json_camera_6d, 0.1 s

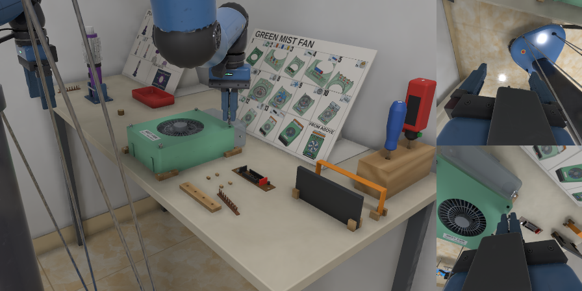R 28 -75 971, 0 91 42, 99 6 -12, 8. L -406 -111 913, 0 91 42, 61 33 -72, 94. Base. Camera 451, 0 -91 -42
{"right": {"position": [0.028, -0.075, 0.971], "rotation": [0.131, -0.415, 0.901, 0.991, 0.057, -0.118], "gripper": 0.008}, "left": {"position": [-0.406, -0.111, 0.913], "rotation": [0.794, -0.257, 0.551, 0.608, 0.333, -0.721], "gripper": 0.094}, "base": [0.000, 0.000, 0.000]}

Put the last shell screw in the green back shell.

{"right": {"position": [0.031, -0.080, 0.986], "rotation": [0.134, -0.420, 0.897, 0.991, 0.058, -0.121], "gripper": 0.000}, "left": {"position": [-0.407, -0.111, 0.912], "rotation": [0.794, -0.257, 0.551, 0.608, 0.333, -0.721], "gripper": 0.094}, "base": [0.000, 0.000, 0.000]}
